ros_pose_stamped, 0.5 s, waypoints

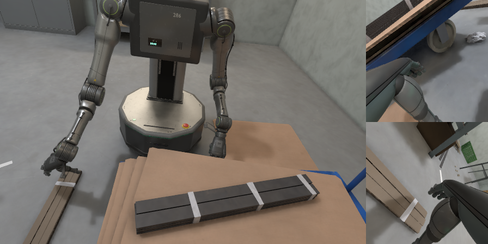R 537 -447 148, -33 10 -94, 8 -99 -13, 114, tips 18 -19 143, 25 131 145, 5 131 146, -15 132 141, -33 129 118. L 343 325 149, 0 -8 -100, -100 8 0, 114, tips 18 19 144, 25 -131 145, 5 -131 146, -15 -132 141, -33 -127 120. Camera 1204 98 1125, -77 3 -63, -5 99 12
right_pose: {position: {x: 0.5370, y: -0.4469, z: 0.1484}, orientation: {x: -0.983, y: -0.053, z: 0.166, w: 0.058}}
right_gripper: {position: 0.1142}
right_thumb: {thumb_x: 0.0180, thumb_y: -0.0195, thumb_z: 0.1431}
right_index: {index_x: 0.0250, index_y: 0.1308, index_z: 0.1448}
right_middle: {middle_x: 0.0051, middle_y: 0.1313, middle_z: 0.1458}
right_ring: {ring_x: -0.0150, ring_y: 0.1320, ring_z: 0.1409}
right_little: {little_x: -0.0331, little_y: 0.1293, little_z: 0.1181}
left_pose: {position: {x: 0.3427, y: 0.3247, z: 0.1490}, orientation: {x: 0.677, y: -0.734, z: 0.028, w: 0.029}}
left_gripper: {position: 0.1142}
left_thumb: {thumb_x: 0.0177, thumb_y: 0.0190, thumb_z: 0.1435}
left_index: {index_x: 0.0251, index_y: -0.1306, index_z: 0.1447}
left_middle: {middle_x: 0.0046, middle_y: -0.1312, middle_z: 0.1457}
left_ring: {ring_x: -0.0149, ring_y: -0.1320, ring_z: 0.1413}
left_little: {little_x: -0.0331, little_y: -0.1266, little_z: 0.1200}

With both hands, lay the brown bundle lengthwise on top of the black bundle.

right_pose: {position: {x: 0.5186, y: -0.4683, z: 0.1332}, orientation: {x: -0.985, y: -0.022, z: 0.166, w: 0.042}}
right_thumb: {thumb_x: 0.0183, thumb_y: -0.0204, thumb_z: 0.1433}
right_index: {index_x: 0.0251, index_y: 0.1308, index_z: 0.1449}
right_middle: {middle_x: 0.0052, middle_y: 0.1312, middle_z: 0.1458}
right_little: {little_x: -0.0331, little_y: 0.1295, little_z: 0.1185}
left_pose: {position: {x: 0.3537, y: 0.3049, z: 0.1339}, orientation: {x: 0.680, y: -0.731, z: 0.055, w: 0.021}}
left_thumb: {thumb_x: 0.0181, thumb_y: 0.0188, thumb_z: 0.1435}
left_index: {index_x: 0.0251, index_y: -0.1309, index_z: 0.1451}
left_middle: {middle_x: 0.0047, middle_y: -0.1311, middle_z: 0.1458}
left_ring: {ring_x: -0.0148, ring_y: -0.1317, ring_z: 0.1414}
left_little: {little_x: -0.0339, little_y: -0.1294, little_z: 0.1179}
